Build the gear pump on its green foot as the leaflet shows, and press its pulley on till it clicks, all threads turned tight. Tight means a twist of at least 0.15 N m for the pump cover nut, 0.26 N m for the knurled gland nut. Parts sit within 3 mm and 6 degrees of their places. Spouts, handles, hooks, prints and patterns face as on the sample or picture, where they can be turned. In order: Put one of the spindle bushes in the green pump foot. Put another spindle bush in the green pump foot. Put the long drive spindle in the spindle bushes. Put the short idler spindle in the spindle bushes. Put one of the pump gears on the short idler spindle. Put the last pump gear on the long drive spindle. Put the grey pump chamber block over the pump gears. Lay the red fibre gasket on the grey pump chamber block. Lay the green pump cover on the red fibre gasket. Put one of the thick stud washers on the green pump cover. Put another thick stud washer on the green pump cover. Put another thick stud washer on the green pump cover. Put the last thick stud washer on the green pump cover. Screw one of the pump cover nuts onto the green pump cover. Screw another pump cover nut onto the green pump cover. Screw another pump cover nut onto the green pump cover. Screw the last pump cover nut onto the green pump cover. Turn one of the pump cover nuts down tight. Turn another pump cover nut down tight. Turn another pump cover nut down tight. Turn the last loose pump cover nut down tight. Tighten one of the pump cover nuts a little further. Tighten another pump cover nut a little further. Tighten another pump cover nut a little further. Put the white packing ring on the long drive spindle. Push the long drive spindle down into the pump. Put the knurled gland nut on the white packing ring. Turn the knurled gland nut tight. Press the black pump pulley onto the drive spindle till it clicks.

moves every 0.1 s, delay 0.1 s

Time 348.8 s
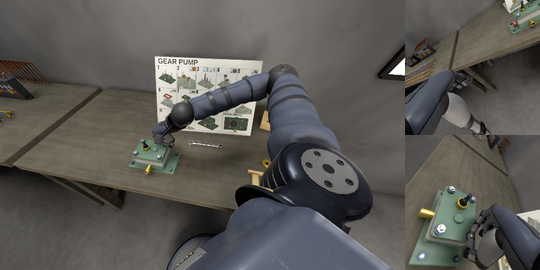C548 R459618342500600500413500549003t518533606i518557608m506544573r490540565l478539559e558552349 L366580228500600500520500402096t515512623i521394624m504394625r487393622l472396602e399548132 E458548

Rt503523486i505479484m500500497r500500497
Rt503524485i506477483m500500497r500500497l501501497
Rm500500497r500500497
Rt503524484m500500497r500500497l500500498
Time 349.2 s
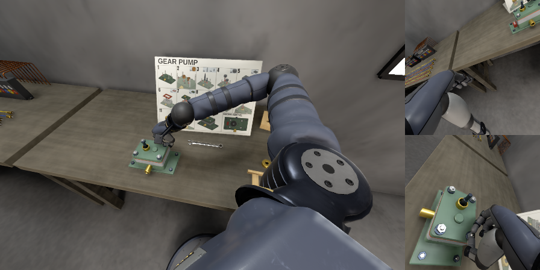C548 R459617342500600500413500549002t518534607i518557609m507544569r490540561l479540555e558552350 L365580228500600500520500402096t515512623i521394624m504394625r487393622l472396602e399548132 E458548

Ri506477482m500500497r500500497l500500498
R500501500500501500500
R500501500500503500500m500500497r500501498l500501498
R500501500500506500500
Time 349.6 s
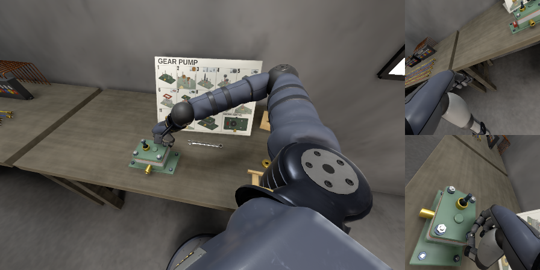C548 R459617342500600500414500551002t518534607i518557609m507544565r490541558l479540552e558552350 L365580228500600500520500402096t515512623i521394624m504394625r487393622l472396602e399548132 E458548

R501501500500510500500
R501501500500514500500m500501498r499501499l500501499
R501501500500517499500
R501501500500518499500e484501503
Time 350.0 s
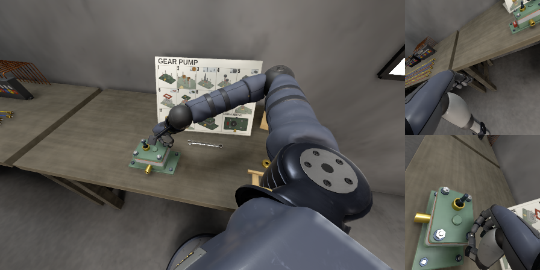C548 R460617342500600500427500568002t517534607i518557609m507545563r490542557l478542551e554553350 L365580228500600500520500402096t515512623i521394624m504394625r487393622l472396602e399548132 E458548

R501501500500514500500t504524483r500501499
R501501500500507500500
hold
R501501500500501500500
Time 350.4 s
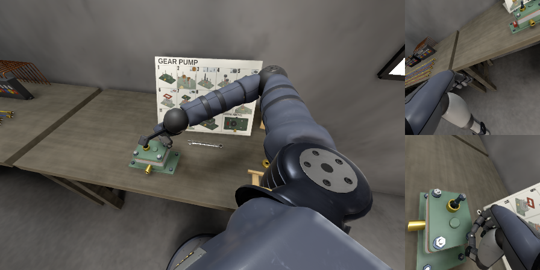C548 R460617342500600500434500575002t517534607i518557609m507545563r490542556l478542551e551553351 L365580228500600500520500402096t515512623i521394624m504394625r487393622l472396602e399548132 E458548

hold
hold
R501501500500505500500
R501501500500511499500
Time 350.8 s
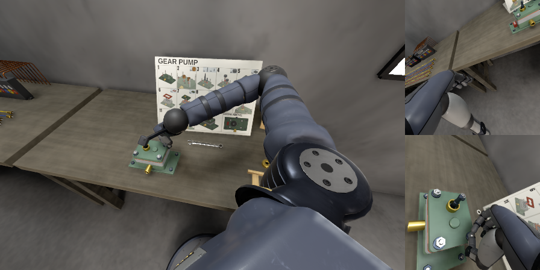C548 R460617342500600500438500578002t517534607i518557609m507545563r490542556l478542551e551553351 L365580228500600500520500402096t515512623i521394624m504394625r487393622l472396602e399548132 E458548

R501501500500516499500
R501501500500519500500
R501501500500518500500e483501502
R501501500500514500500
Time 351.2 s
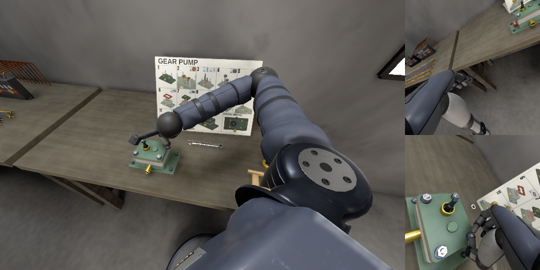C548 R460617342500600500457500590002t516534607i518557609m507545563r490542556l478542551e544554352 L366580228500600500520500402096t515512623i521394624m504394625r487393622l472396602e399548132 E458548

R501501500500508500500
hold
hold
R501502500500508500500
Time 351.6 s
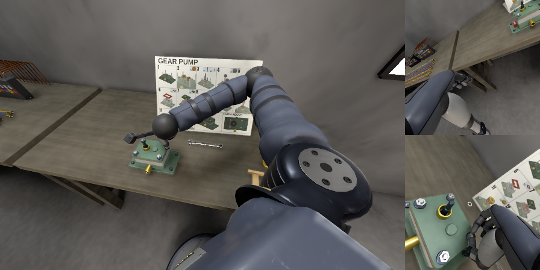C548 R460617341500600500463500593002t516534607i518558609m507545563r490542556l478542551e542554352 L366580228500600500520500402096t515512623i521394624m504394625r487393622l472396602e399548132 E458548

R501502500500516499500
R501502500499520499500
R501502500499519500500e481502499
R501502500500512500500
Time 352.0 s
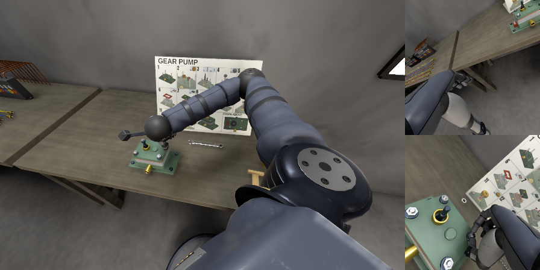C548 R460617341500600500487500599002t515534607i518558609m507545563r490542556l478542551e535556352 L366580228500600500520500402096t515512623i521394624m504394625r487393622l472396602e399548133 E458548

R501502500500505500500
hold
hold
R501502500500506499500
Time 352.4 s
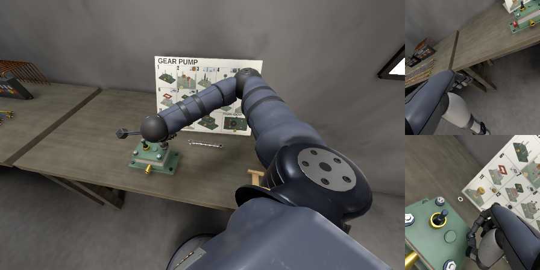C548 R460617341500600500492500600002t516534607i518558609m507545563r490542556l478542551e534555352 L365580228500600500520500402096t515512623i521394624m504394625r487393622l472396602e399548132 E458548

R501502500500511499500
R501502500500513500500
R501502500500513500500
hold
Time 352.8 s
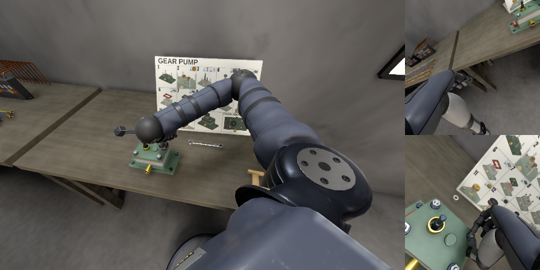C548 R460617341500600500507500600002t515534607i518558609m507545563r490542556l478542551e529557352 L365580228500600500520500402096t515512623i521394624m504394625r487393622l472396602e399548133 E458548

R501502500500503500500t507524482
hold
R501502500499501500500
hold
